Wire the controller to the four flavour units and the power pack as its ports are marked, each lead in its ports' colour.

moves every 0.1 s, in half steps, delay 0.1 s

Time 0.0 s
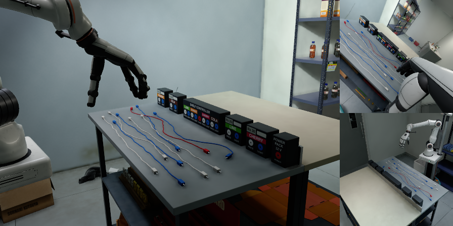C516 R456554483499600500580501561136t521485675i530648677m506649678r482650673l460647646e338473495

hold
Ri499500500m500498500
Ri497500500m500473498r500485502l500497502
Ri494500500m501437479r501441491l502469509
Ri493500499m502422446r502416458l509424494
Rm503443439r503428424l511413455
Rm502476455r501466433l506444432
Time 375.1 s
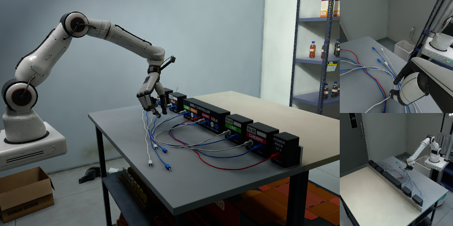C516 R487599581534592481428512431006t521546677i522587678m509561605r486557594l469555585e405496571

R504512402495536504500
R503514401496534506500
R505518400496532506500
R505520400495530504500
R506524406497528503500
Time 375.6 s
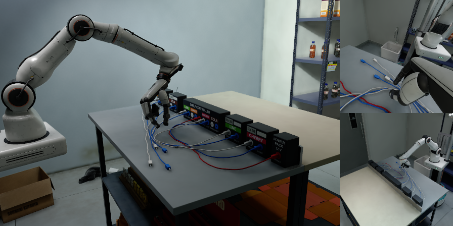C516 R488603554521593469410506457006t521546677i522587678m509561605r486557594l469555585e414500561

R507526423497522503500
R505526440497514503500
R504522460498506501500
R504518475
hold
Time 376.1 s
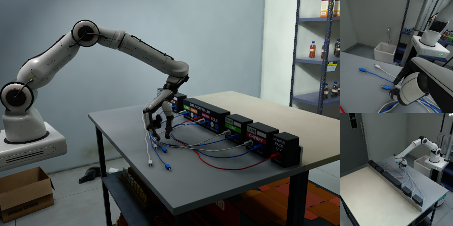C516 R489610539515593466405504468006t521546677i522587678m509561605r486557594l469555585e419505555

hold
R498498501
hold
R497500499
R499502492
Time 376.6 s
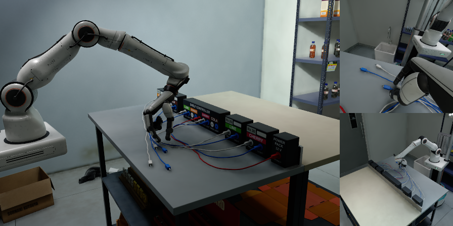C516 R489611539516593466405504468006t521546677i522587678m509561605r486557594l469555585e420505555

R500508483
R501516474
R503524473
R503526480
R501524487
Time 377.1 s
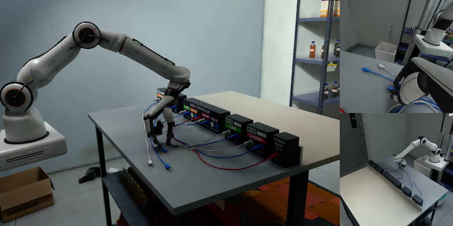C516 R490615533515593466405504468006t521546677i522587678m509561605r486557594l469555585e421506553

R498518494
R497512499
hold
R500504500
hold
hold
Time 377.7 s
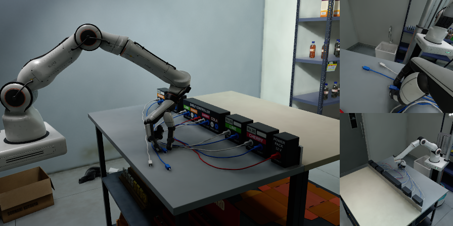C516 R490618532515593465405504468006t521546677i522586678m509561605r486557594l469555585e423508553

Rt500505500i500497500
R499502498
Rt500505500i500496500
R500502500t500505500i500496500
Ri500496500
Rt500502499i500498499
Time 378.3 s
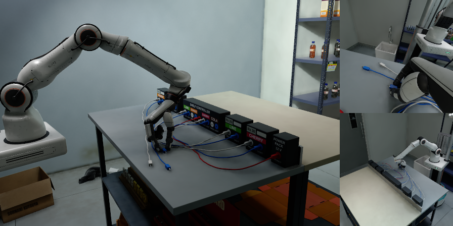C516 R490618532515593465405504468000t522552677i523584678m509561605r486557594l469555585e423508553

Rt501506498i501494498m500500498r500500497l501501498
Rt501510496i502490496m500499495r500500496l501501496
Rt501512496i502489496r500500496
Ri501489496m500500495r500500496l501501496
R499498498i501489497m500500495r500500496l501501496
R498490501r500500496
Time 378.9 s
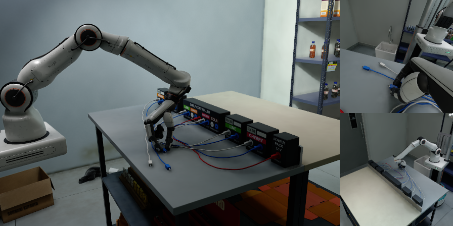C516 R490619532515593466405504468000t522553676i523582677m509561600r486557589l470557580e423508553

R499478503499498498500m500500496r500501496l500501497
R499460509499494498500t500508498i501493498m500500496r500501496l500501497
R500448517500488500500t500504499i500496499m500500496r499501496l500501497
R502442533500478500500t501505499m500501496r499501497l500501497
R504446545500472500500t501507498i501494498r499502498
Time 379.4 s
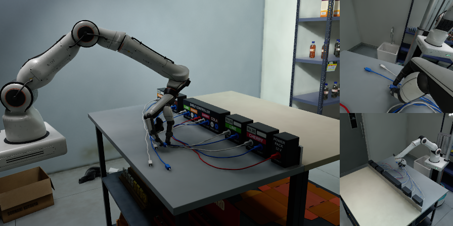C516 R491610535518593467408504461000t521552676i522582678m509562593r486558583l470558575e417502554

R508454557500468500500t501508497i501492497m500501497r500502498
R509464559498464501500t501510497i502491497m500501498
R508474561498464501500t501511497i502491497m500501498r500502498l500501499
R509482559500466500500t501512497i502490497
R509486559499464498500
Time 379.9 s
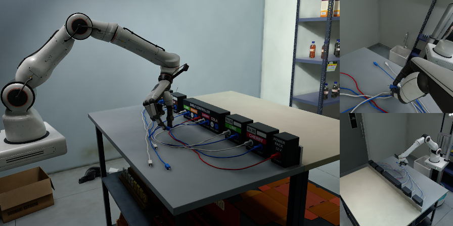C516 R494600551528593474425504434000t522553676i523582678m509564590r486560580l469559573e410497561

R508490557499464498500
R510492554500464500500t501510497i501490497
R511494552502464499500t501511496i501489496
R511496553502464499500t501510497i501490497
R510496554500464500500t501511496i501489496
